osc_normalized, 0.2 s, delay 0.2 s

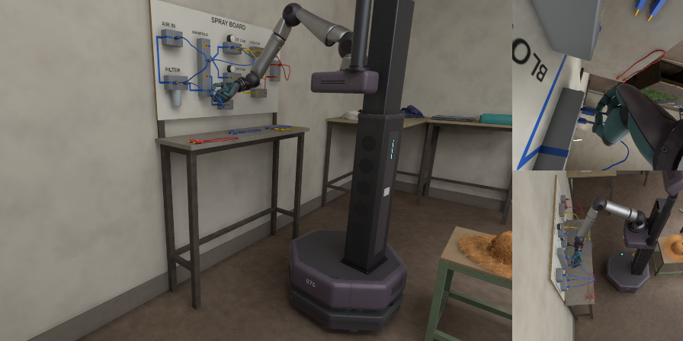R 559 372 993, 24 93 28, -22 33 -92, 0, tips 15 39 105, 19 53 108, 7 45 63, -10 43 56, -22 41 51. Base. Camera -672 1206 996, 71 -66 -25, -67 -74 2

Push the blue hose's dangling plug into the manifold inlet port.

[0.044, -0.010, 0.007, 0.000, 0.000, 0.000, 0.99, 0.000, 0.000, 0.000, 0.000, 0.000, 0.000, 0.000, 0.000, 0.000, 0.000, 0.000, 0.000, 0.000, 0.000, 0.000, -0.001, 0.000, 0.001]
